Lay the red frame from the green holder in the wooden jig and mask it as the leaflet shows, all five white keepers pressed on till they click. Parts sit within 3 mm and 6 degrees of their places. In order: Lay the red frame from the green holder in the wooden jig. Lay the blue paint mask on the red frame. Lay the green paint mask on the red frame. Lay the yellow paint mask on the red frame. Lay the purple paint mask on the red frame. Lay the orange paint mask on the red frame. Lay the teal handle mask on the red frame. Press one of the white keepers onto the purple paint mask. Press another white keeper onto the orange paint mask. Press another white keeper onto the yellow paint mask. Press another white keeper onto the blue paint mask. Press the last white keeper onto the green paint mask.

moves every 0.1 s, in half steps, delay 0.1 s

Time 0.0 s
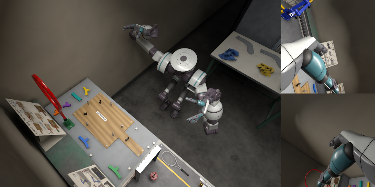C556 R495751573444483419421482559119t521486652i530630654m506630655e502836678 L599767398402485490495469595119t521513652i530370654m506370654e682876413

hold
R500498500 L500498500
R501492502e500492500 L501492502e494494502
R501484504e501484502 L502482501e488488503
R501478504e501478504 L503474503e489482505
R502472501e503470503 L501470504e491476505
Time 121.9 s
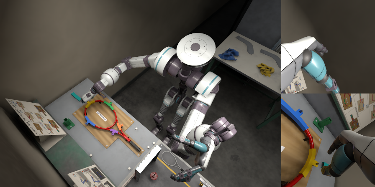C556 R392870475470588537423500436031t521523654i522593655m508555592e486839569 L548676294401484496501469595119t521514652i530370654m506370654e586789339

R403532568503484503500
R405534565502484506500
R412542561502482506500
R429546550504484505500
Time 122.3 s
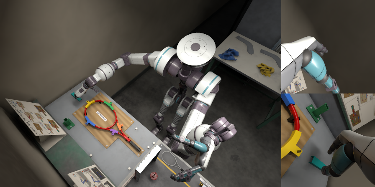C556 R370876490463586535431500428031t521523654i522593655m508555592e484831574 L548676294401484496501469595119t521514652i530370654m506370654e586789339

R450542536502488506500
R476528517501492504500
R495512506
hold
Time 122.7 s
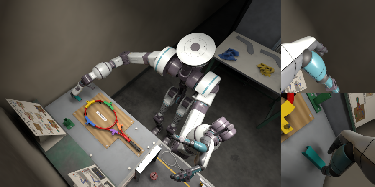C556 R358883498458584533438500422031t521523654i522593655m508555592e482828575 L548676294401485496501469595119t521514652i530370654m506370654e586789339

hold
R499520498
R495538497
R493550498
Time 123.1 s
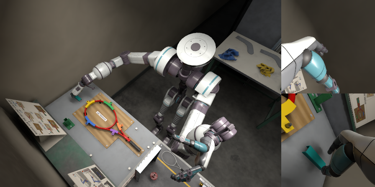C556 R358885498457584533438500421031t521523654i522593655m508555592e482829575 L548676294401484496501469595119t521514652i530370654m506370654e586789339

R493548498
R498542499500500500500
R500530500
R501518502
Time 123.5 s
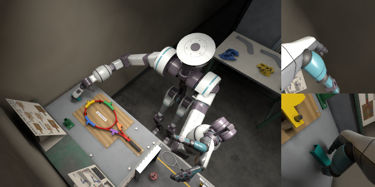C556 R357895498458584533438500421031t521523654i522593655m508555592e483834571 L548676294401485496501469595119t521514652i530370654m506370654e586789339

R500514500
hold
hold
hold
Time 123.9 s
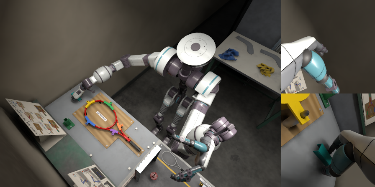C556 R357898498458584533438500421031t521523654i522593655m508555592e484835570 L548676294401484496501469595119t521514652i530370654m506370654e586789339

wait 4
R499498502
hold
hold
hold
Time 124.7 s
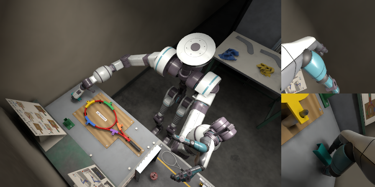C556 R357898498457584533438500421031t521523654i522593655m508555592e484835570 L548676294401485496501469595119t521514652i530370654m506370654e586789339

Rt500505500i500495500
Rt500508500i501492500
Rt500511500i501489500
Rt500511500i501493500
Rt500505500i501493500
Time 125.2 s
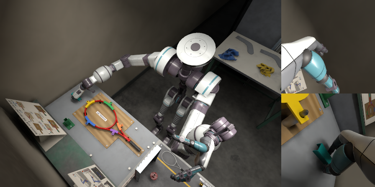C556 R357898498457584533438500421020t521530654i523585655m508555592e484835570 L548676294401485496501469595119t521514652i530370654m506370654e586789339

Rt500500499i500497499
Rt501504498i501492498m500500499
Rt501511497i501488497m501500496
Rt502515496i502487496
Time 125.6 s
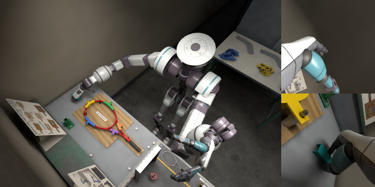C556 R357897498457584533438500421016t521532654i523582655m508555592e484835570 L548676294401484496501469595119t521514652i530370654m506370654e586789339

Rt501515497m500500496
R503484497i502487497m500500496
R507454496500498500500m500500496
R522432483500490500500m500500496
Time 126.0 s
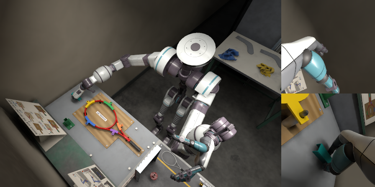C556 R357897498458584533438500421014t521534653i523581655m509555587e484834570 L548676294401485496501469595119t521514652i530370654m506370654e586789339

R546424466500478500500
R571436450500468500500i502485496m500500496
R583446440500464500500
R587460435500460500500m500500496
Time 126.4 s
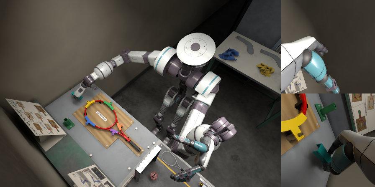C556 R366882491452584527450499413013t521534653i523581655m509555583e483825579 L548676294401484496501469595119t521514652i530370654m506370654e586789339

R590470432500458500500
R592476431500458500500
R592478431500456500500
R592480431500456500500
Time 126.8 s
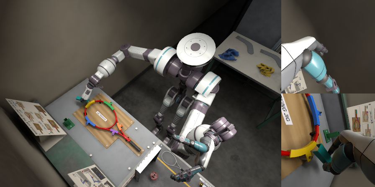C556 R385875475445583512478500402014t521534653i523581655m509555579e483814587 L548676294401484496501469595119t521514652i530370654m506370654e586789339

R592484431500456500500e481448506
R592488431499454498500e479454498
R592490431499454498500
R592492431498454501500
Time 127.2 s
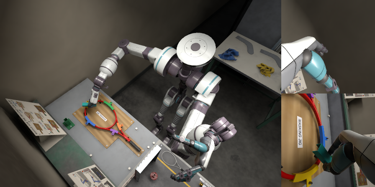C556 R405871459443582494511501401014t521534653i523581655m509555579e479803588 L548676294401484496501469595119t521514652i530370654m506370654e586789339

R592494431498452501500
R592496431498452499500e490528474
R592496429498452499500
R592500429498452499500
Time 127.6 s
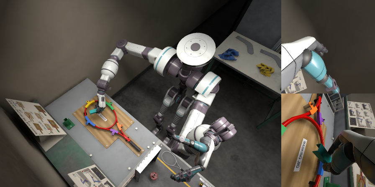C556 R423869446446581477540501408014t521534653i523581655m509555579e476803584 L548676294401485496501469595119t521514652i530370654m506370654e586789339

R589496428498450501500
R591500427500450500500
R591502427500450500500
R591504427498448499500
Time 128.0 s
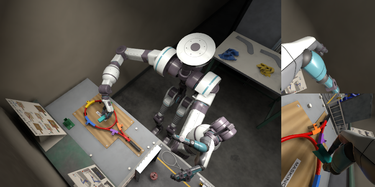C556 R442869430457581459570500428014t521534653i523581655m509555579e474816574 L548676294401485496501469595119t521514652i530370654m506370654e586789339

R589504428498448499500
R589506428498446501500
R587508427498446501500
R587510427499446498500
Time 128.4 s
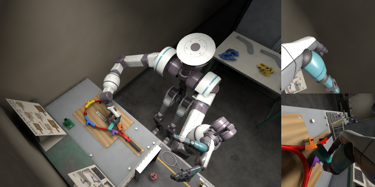C556 R465870412478579443593500464014t521534653i523581655m509555579e473830557 L548676294401485496501469595119t521514652i530370654m506370654e586789339

R587510427499444498500
R587512427500442500500t503513497i502486496m500501500
R585514427500442500500
R579516429499442498500
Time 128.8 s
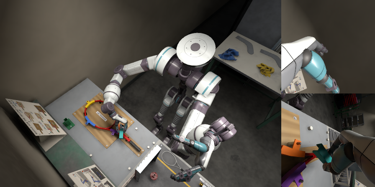C556 R484872396503579438600500505014t521534653i523581655m509555579e472841532 L548676294401485496501469595119t521514652i530370654m506370654e586789339

R576518432498442499500
R571522435498442501500
R564524442500444500500t501514496
R554524449500448500500
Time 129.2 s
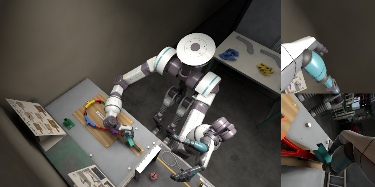C556 R501876382530577444588500548014t523534653i523581655m509556579e474845504 L548676294401485496501469595119t521514652i530370654m506370654e586789339

R543522460500454500500
R528516475500468500500
R514508490501486502500
R502502499
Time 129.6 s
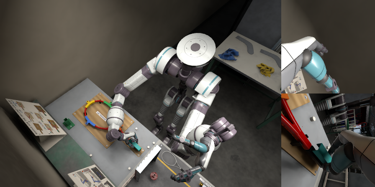C556 R511881373548576457567500574014t522534653i523581655m509556579e478844483 L548676294401485496501469595119t521514652i530370654m506370654e586789339

hold
hold
R499502498
R501506498501498502500
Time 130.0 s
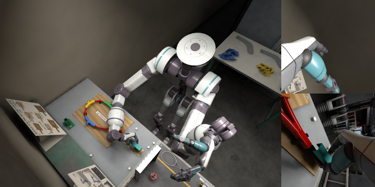C556 R512881373548577457566500575014t522534653i523581655m509556579e478844482 L548676294401484496501469595119t521514652i530370654m506370654e586789339

R504508499499498502500
R502506499499498502500
R501506502499498502500
R500506500
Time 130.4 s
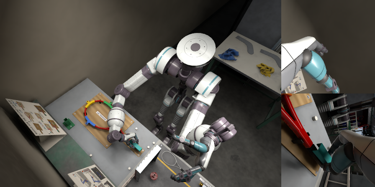C556 R512883373548577457565501576014t522534653i523581655m509556579e478844481 L548676294401485496501469595119t521514652i530370654m506370654e586789339

R500508500
R500506500
R500506500
R500506500
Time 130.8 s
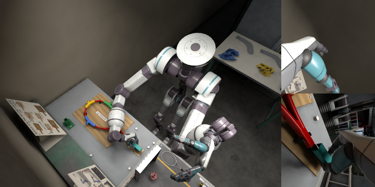C556 R512884373547577458565502576014t522534653i523581655m509556579e478845481 L548676294401485496501469595119t521514652i530370654m506370654e586789339

R500508500
R500510500
R500510500
R500510500501500502500
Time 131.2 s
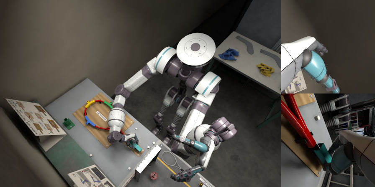C556 R512886373547577458565502576014t522534653i523580655m509556579e479845481 L548676294401484496501469595119t521514652i530370654m506370654e586789339

R500512500504500505500
R500498500500500500500t500514497
R500496500499500498500
R499500498
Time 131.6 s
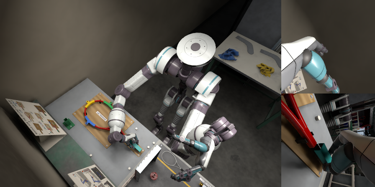C556 R512886373547578458565502576014t522533653i523580655m509556579e479845481 L548676294401484496501469595119t521514652i530370654m506370654e586789339

hold
hold
hold
R500498500
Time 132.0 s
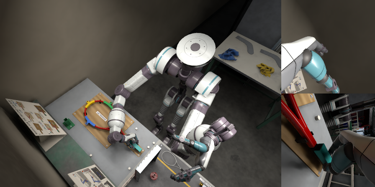C556 R512886373547578458565502576014t521533653i523580655m509556579e479845481 L548676294401485496501469595119t521514652i530370654m506370654e586789339

R500494500
R500490500
R500486500
R500484500
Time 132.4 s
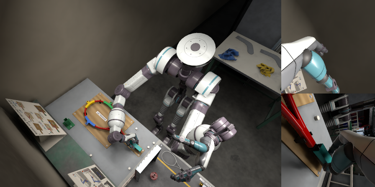C556 R512885373547578458565502576014t521533653i523580655m509556579e479845481 L548676294401485496501469595119t521514652i530370654m506370654e586789339

R500482500
R500482500
R500484500
R500490500
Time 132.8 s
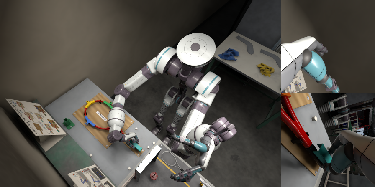C556 R512882373547578458565502576014t521533653i523580655m509556579e478844481 L548676294401484496501469595119t521514652i530370654m506370654e586789339

hold
hold
hold
R502504499500502500500
R501508502498504499500
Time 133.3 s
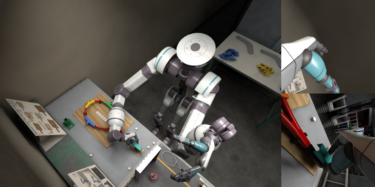C556 R512880373547578458565502576014t521533653i523580655m509556579e478844481 L548676294401485496501469595119t521514652i530370654m506370654e586789339

R499510504495504497500
R499512504493504498500
R501512502493504498500
R501512502495502497500t502515497
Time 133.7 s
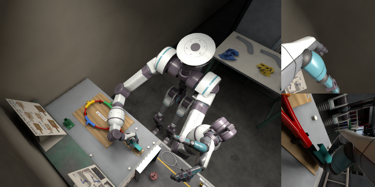C556 R512882373546576454567504574014t521533653i523580655m509556579e478845483 L548676294401485496501469595119t521514652i530370654m506370654e586789339

R499508502
R498506501
R499506498
R500508500
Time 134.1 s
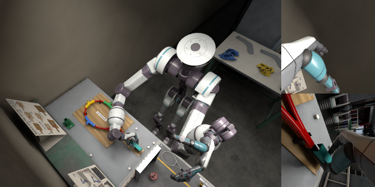C556 R512884373547574452568505574014t521533653i523580655m509556579e479847485 L548676294401485496501469595119t521514652i530370654m506370654e586789339

R500508500
R500508500
R500508500
R500510500
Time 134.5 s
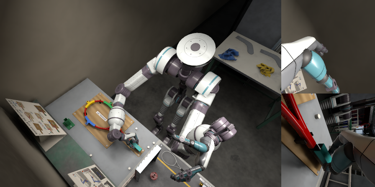C556 R512885373547574452568504574014t521533653i523580655m509556579e479847485 L548676294401485496501469595119t521514652i530370654m506370654e586789339

R500510500
R500510500503502503500
R500508500506502507500
R500508500506500507500
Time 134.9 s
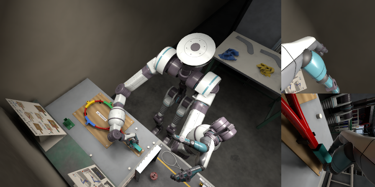C556 R512888373546575453568504573014t521534653i523580655m509556579e479847485 L548676294401485496501469595119t521514652i530370654m506370654e586789339

R500508500506500507500
R500508500506500507500
R500506500506500507500
R500506500504500507500
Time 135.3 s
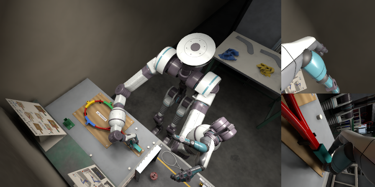C556 R512890373542579456568504573014t521533653i523580655m509556579e479847483 L548676294401485496501469595119t521514652i530370654m506370654e586789339

hold
hold
R499500502502500499500
R497502503
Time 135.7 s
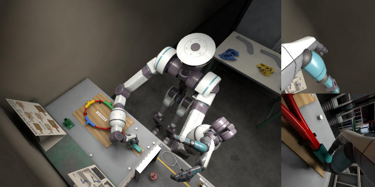C556 R512890373540582458568505573014t521533653i523580655m509556579e479846483 L548676294401484496501469595119t521514652i530370654m506370654e586789339

hold
hold
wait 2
Rt502511497i501490497
R498498501t501504499i501497499
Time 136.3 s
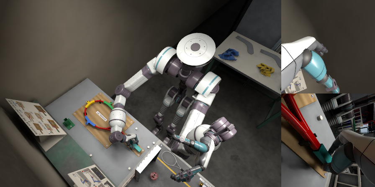C556 R512891374540582459568504574015t521533653i523581655m509556579e479846482 L548676294401484496501469595119t521514652i530370654m506370654e586789339

Rt500499500i500501500
hold
Rt500499500
Rt500499500i500501500
Rt500497500i499502500
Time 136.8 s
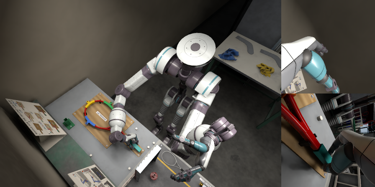C556 R511891374540582459568504574017t521532653i523583655m509556579e479846482 L548676294401484496501469595119t521514652i530370654m506370654e586789339

Rt500495500i499505500m500499504
Rt500497500m500500507
Ri500502500m500500507
Rt501501500m500500508
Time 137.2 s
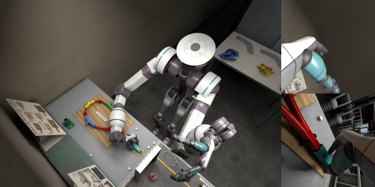C556 R511890374540582459568504574023t521528653i522587655m509555584e479846482 L548676294401485496501469595119t521514652i530370654m506370654e586789339

Rm500500503
Rm500500503
Rm500500503
R499494498
R498470494500502500500
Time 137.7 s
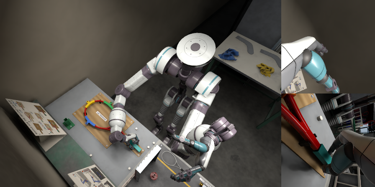C556 R511890374540582459568504574022t522529653i522587655m509555591e479846482 L548676294401485496501469595119t521514652i530370654m506370654e586789339

R495448485501508502500m500499502
R491442455503524503500
R488448422507542502500e498480459
R486466404509552502500
